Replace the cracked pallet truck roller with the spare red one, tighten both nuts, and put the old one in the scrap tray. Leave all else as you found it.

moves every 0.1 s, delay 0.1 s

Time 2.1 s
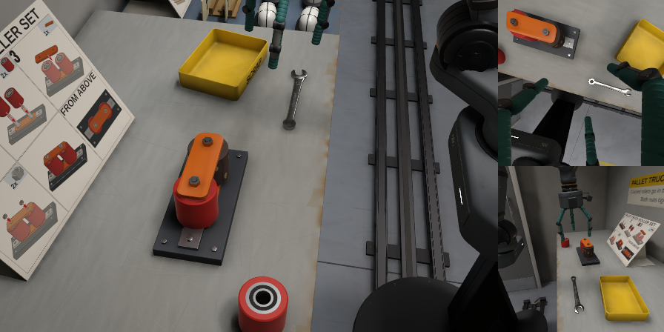C547 R518633445490599494425497566128e583552439

hold
B500505500
B500519500
B500534500
B500542500
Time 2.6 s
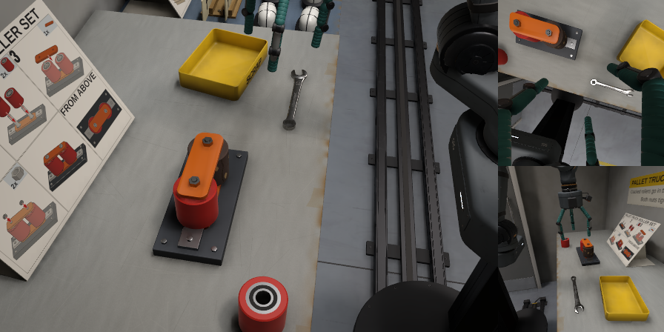C547 R516633435490599493425497566128e582552432

B500541500
B500530500
B500513500
hold
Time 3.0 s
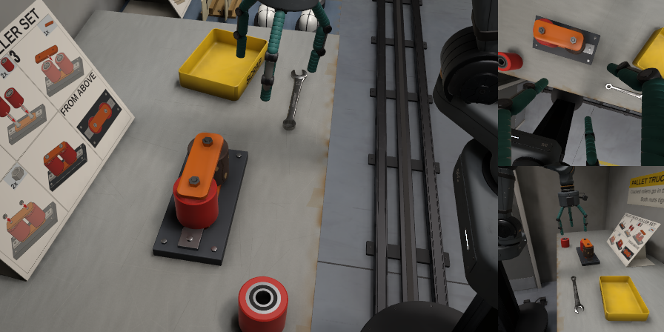C547 R514633423490599494425496566128e579552418

hold
hold
hold
hold
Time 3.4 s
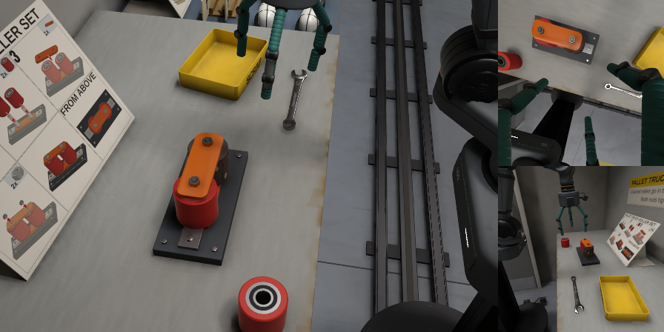C547 R514633425490599494425497566128e580552419

hold
hold
hold
hold
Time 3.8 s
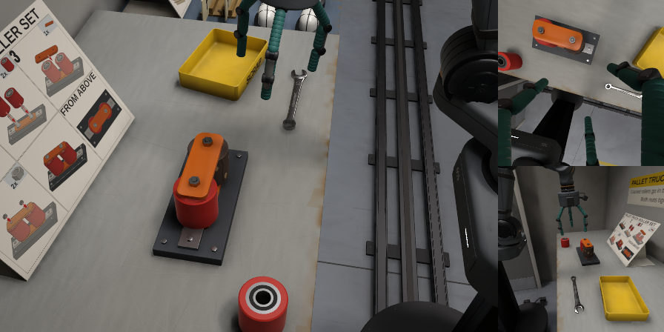C547 R514633425490599494425497566128e580552419

R500505500e500505500
R500512500e500512500
R500515500e500515500
R500511500e500512500
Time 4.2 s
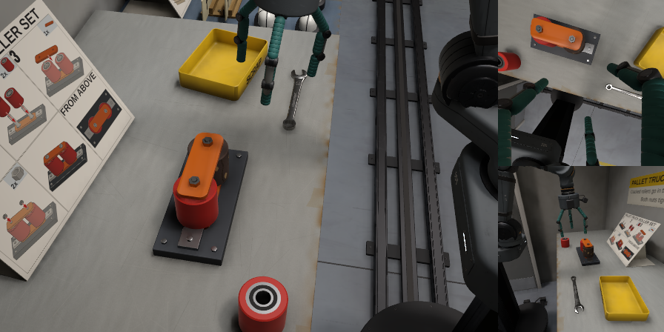C547 R514638425490599494425497566128e580556419

hold
R500501500
hold
hold
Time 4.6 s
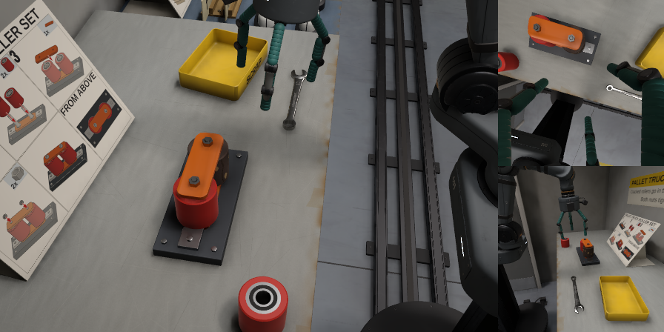C547 R514639425490599494425497566128e580557419

R499501500500501500460
R493504497500508499460
R484508494499516497460
R473514490499526496460
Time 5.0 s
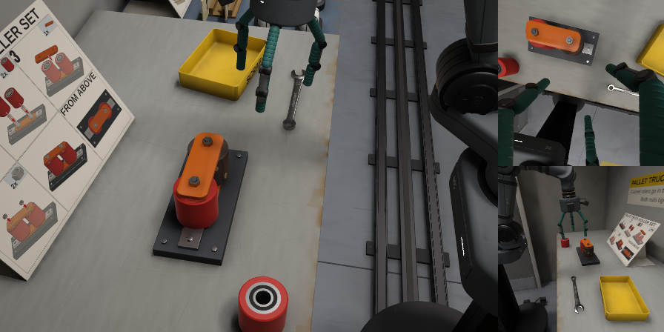C547 R509641423492600494437499578112e575558418

R465519487500535495460
R461521486501540495460
R461520486501540495460
R465518487501536497460
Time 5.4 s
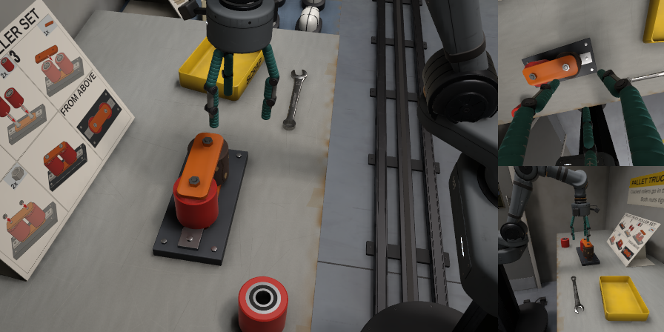C547 R493650417499600498492502600076e554563413

R470516489502530498460
R481512493502520499460
R491508497501509500500
R497504500500503501500
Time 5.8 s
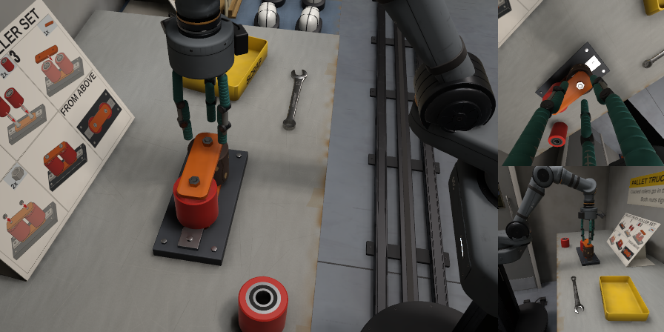C547 R486655414501600500517500598040e543568410

R499501500500501501500
hold
hold
hold
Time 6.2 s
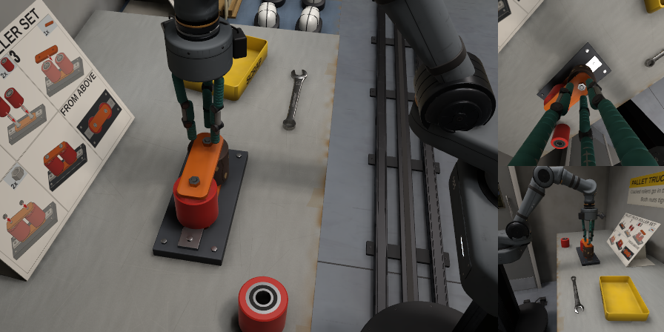C547 R486656414500600500518500598032e543568410

hold
R501506500
R503512499500499500500
R502512499
R501509499
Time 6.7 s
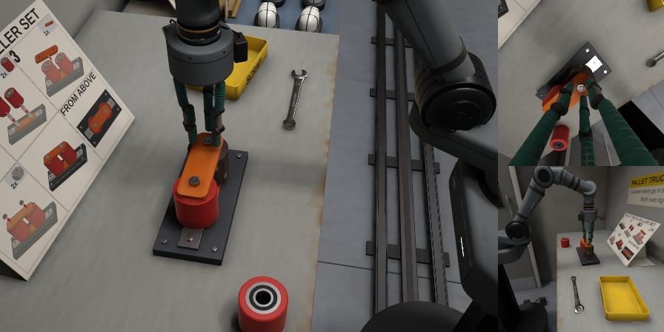C547 R486659414500600500517500599032e543568410

hold
R500501500
R500501500500499500478
hold
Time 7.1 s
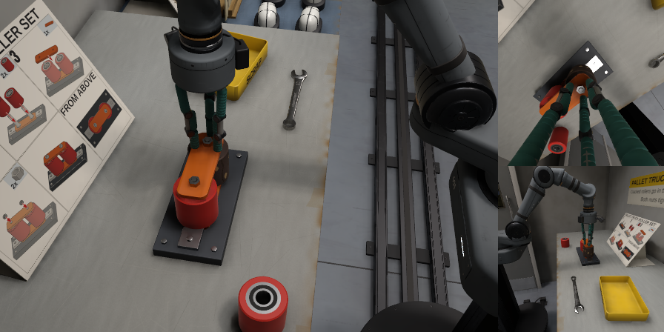C547 R486660413500600500517500599031e543568410

hold
hold
R500500500
hold
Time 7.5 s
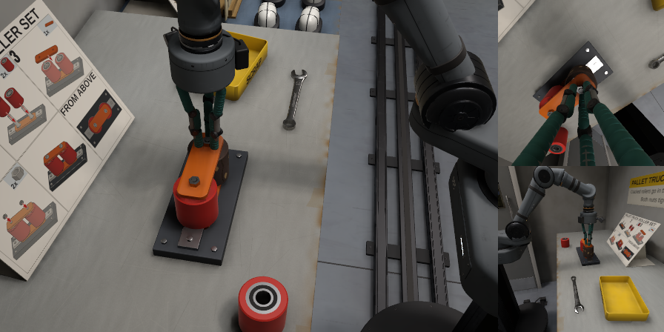C547 R486661414500600500516500599016e543568410

R500500500500500500493
hold
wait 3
R500500500500476500500
R500500500500451500500e501504505
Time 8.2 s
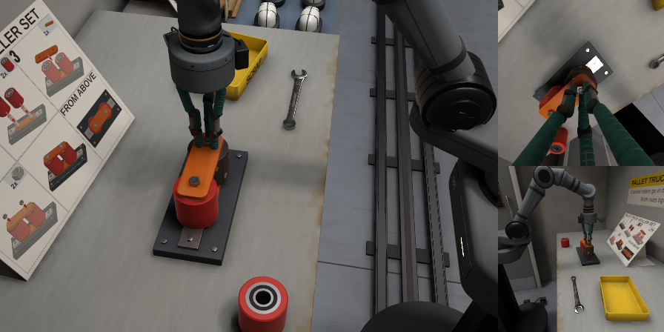C547 R486661414500600500511500599016e543569410

R500500500500442500500
R500500500500441501500
R500500500500442501500
R500500500500442500500
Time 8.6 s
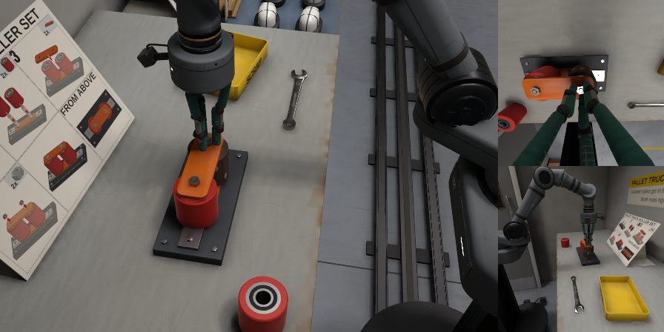C547 R486661414500600500430500572016e544570411

R500500500500442500500
R500500500500442500500
R500500500500442500500
R500500500500442500500
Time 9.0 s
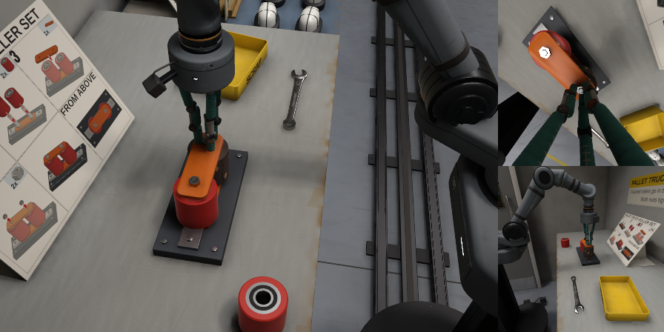C547 R486661414500600500402500480016e543570412

R500500500500441500500
R500500500500441500500
R500500500500442501500
R500500500500442501500
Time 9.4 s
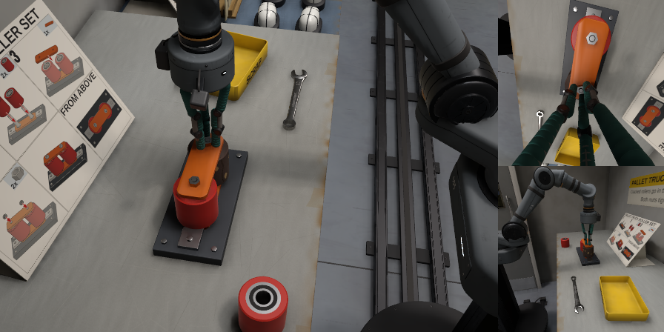C547 R486661414500600500455500411016e544570412

R500500500500442500500e501504503
R500500500500442500500
R500500500500442500500
R500500500500442500500
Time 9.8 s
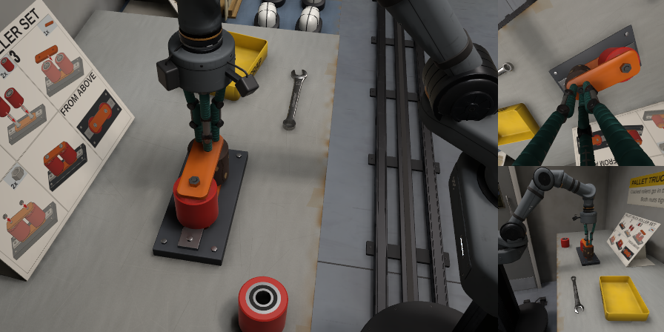C547 R486660414500600500541500409016e544571413

R500500500500442500500
R500500500501441500500
R500500500500441501500
R500500500500442501500
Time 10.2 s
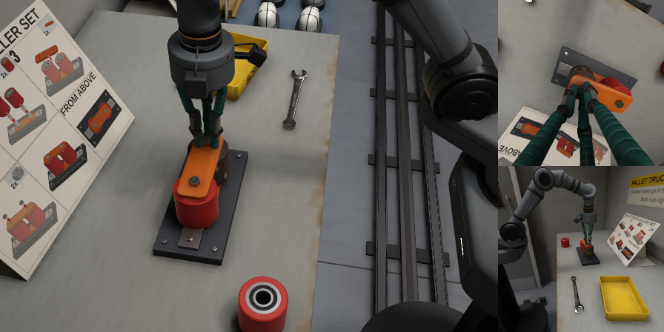C547 R486660414500600500597500476016e544572413

R500499500500442501500
R500499500501446500510
R500499500501467500508
R500500500500489501500
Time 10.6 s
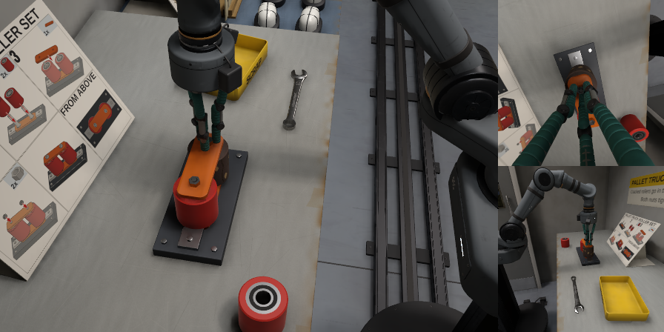C547 R486660414500600500590500544017e544572413

R500500500
R500500500500500500500
R500500500
hold
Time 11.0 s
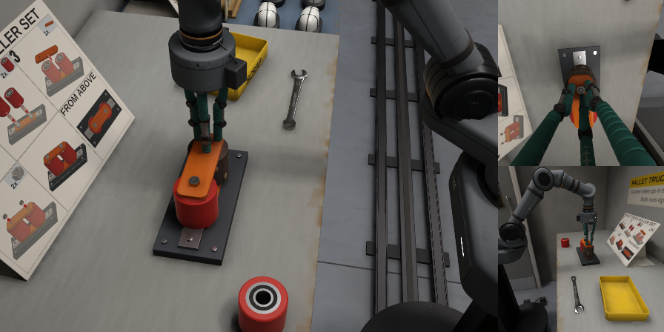C547 R486660413500600500588500548024e544572413

hold
R500500500500525500500
R500500500500550500500e500502501
R500500500500557500500
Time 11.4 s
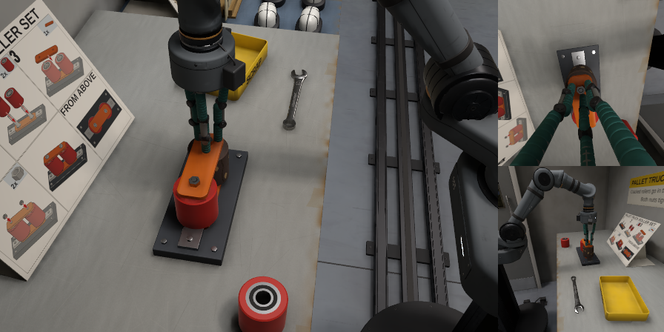C547 R486660413500600500599500513024e544572413

R500500501500558500500
R500500499499558500500
R500500499499558500500
R500500500500558499500
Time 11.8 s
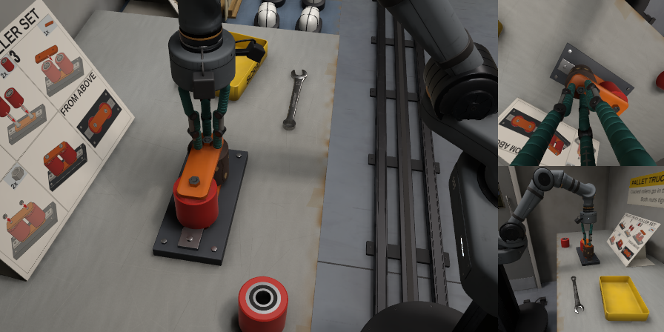C547 R486660413499600500572500431024e545571413

R500500500500558499500
R500500500500558500500
R500500500500558500500e501501501
R500500500500558500500
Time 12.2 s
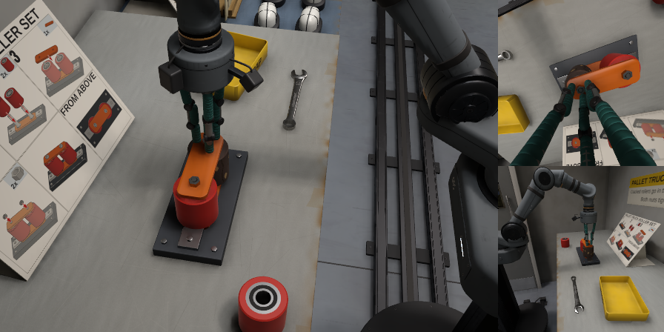C547 R486660413500600500502500400024e544571413

R500500501500558500500
R500500500500558500500
R500500499500558500500
R500500500500558500500
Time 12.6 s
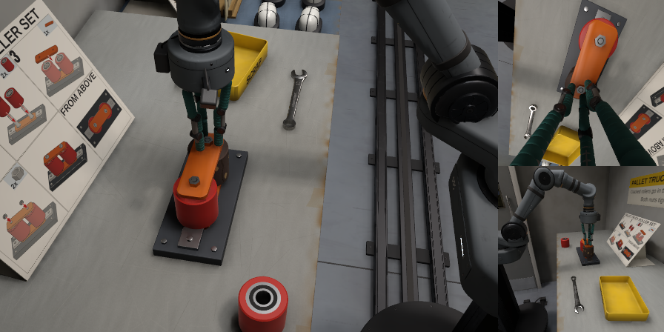C547 R486660413500600500423500436024e544571412

R500500500500558500500
R500500500500558500500
R500500500500558500500e501500501
R500500500500558500500
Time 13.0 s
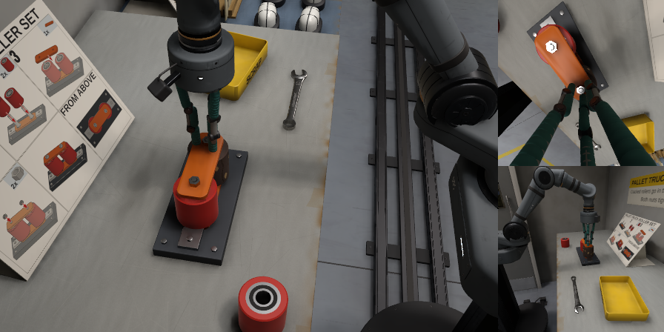C547 R486660413500600500402500519024e543570412

R500500501500558500500
R500500500500558500500
R500500499500558500500
R500500499500558500500
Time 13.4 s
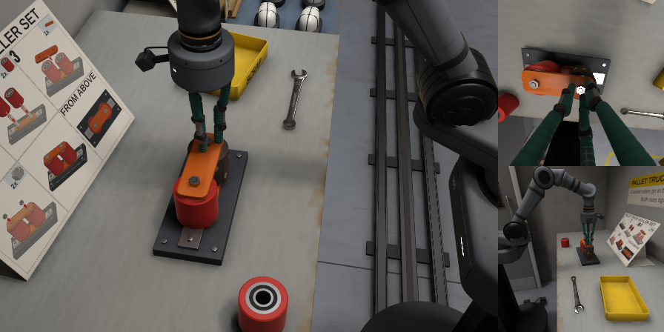C547 R486660414500600500464500593024e543569411

R500500500500553500486
R500500500500533500500
hold
hold
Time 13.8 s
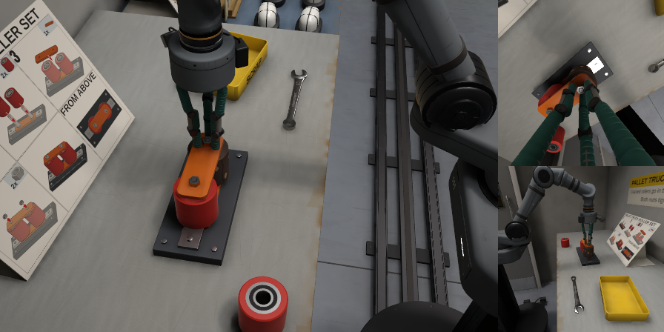C547 R486660414500600500515500599017e543568410

hold
hold
R500500500500500500494
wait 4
R500500500500475500500
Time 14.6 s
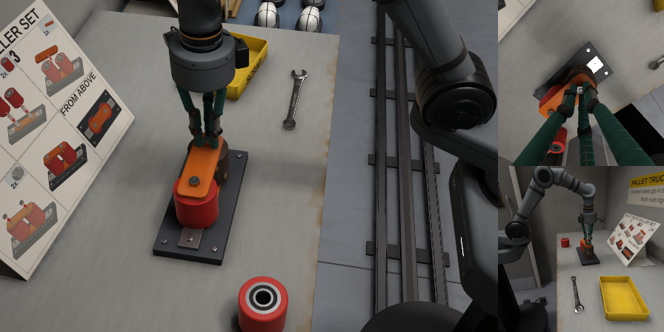C547 R486660414500600500515500599016e543568410

R500500500500450500500e500504504
R500500500500443500500
R500500500500443500500
R500500500500442501500
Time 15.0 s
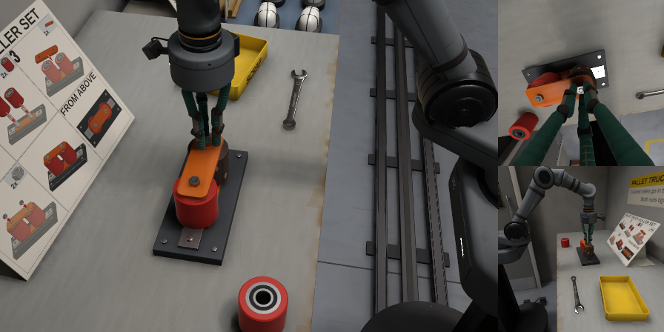C547 R486660414501600500438500578016e543570411

R500500500500442501500
R500500500500442501500
R500500500500442500500
R500500500500442500500
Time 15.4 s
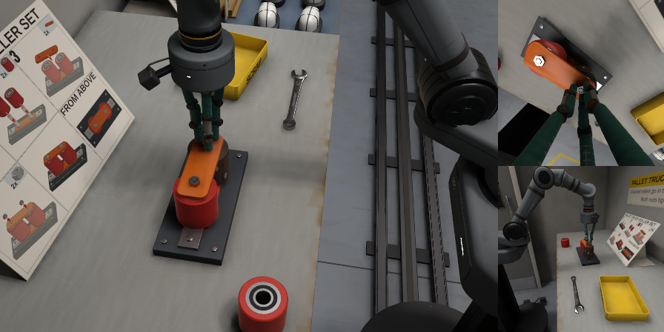C547 R486660414500600500400500501016e543570412

R500500500500442501500
R500500500500442501500
R500500500500442500500
R500500500500442500500
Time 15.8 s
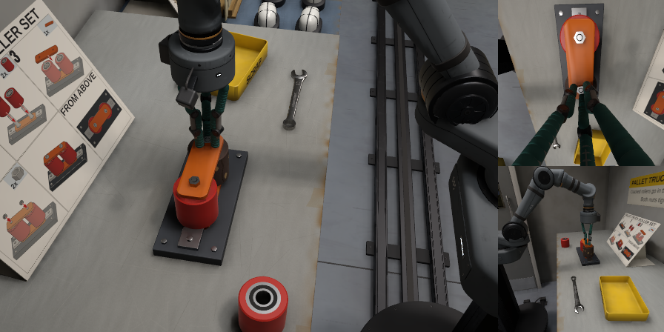C547 R486660414500600500437500422016e544570412

R500500500500442500500e501504503
R500500500500443500500
R500500500500442501500
R500500500500442501500
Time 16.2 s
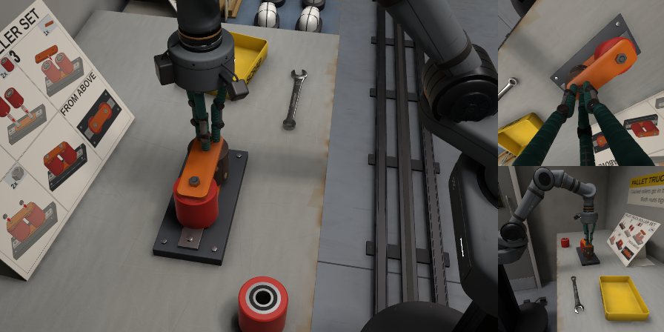C547 R486660414500600500521500402016e544571413

R500500500500442500500
R500500500501442500500
R500500500501442501500
R500500500500442500500
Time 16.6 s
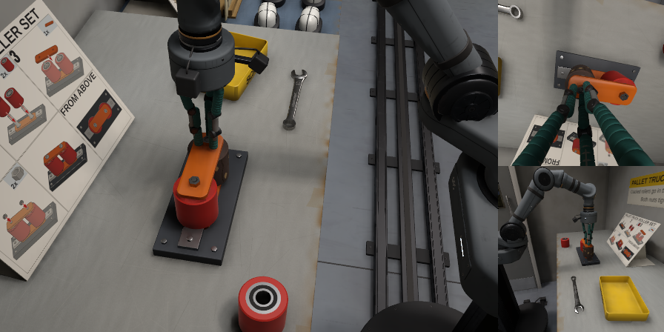C547 R486660414500600500584500445016e544571413

R500500500500442500500
R500500500500442500500
R500500500500446501510
R500500500500467501508
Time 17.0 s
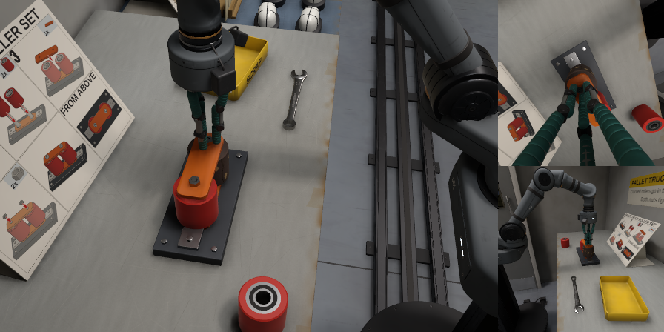C547 R486660414500600499592500539017e544572413

R500500500501489500500
hold
R499500500500500500500
hold
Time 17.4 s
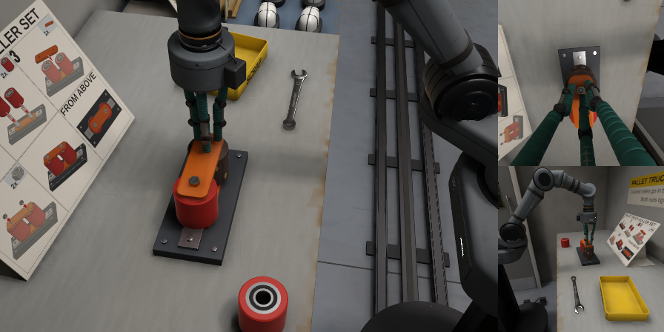C547 R486660414500600500588500548024e544572413

hold
hold
hold
R500500500500525500500
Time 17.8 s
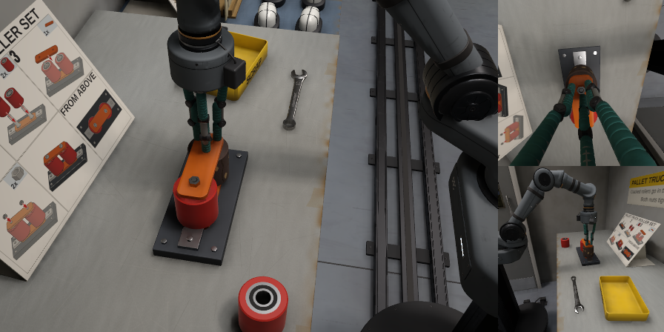C547 R486660414500600500588500548024e544572413

R500500500500550500500e501501501
R500500499500558500500
R501500500500558500500
R500500500500558500500
